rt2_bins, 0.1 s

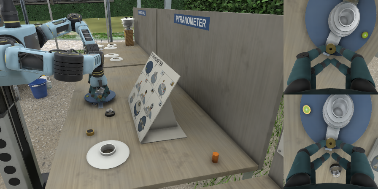R 394 -35 52, -2 14 -99, 98 20 1, 20, tips 19 -18 130, 19 18 131, -19 10 129, -19 -10 128. L 384 129 51, 5 -14 -99, -93 -38 1, 19, tips 19 17 131, 19 -18 131, -19 -7 127, -19 8 127. Base. Camera 436 -1040 498, 16 90 -41, 98 -19 -3

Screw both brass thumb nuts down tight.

0 125 129 128 125 129 90 246 128 129 128 128 127 127 128 127 128 128 129 128 131 127 128 131 127 85 246 128 127 128 128 129 128 128 128 128 128 128 128 128 128 128
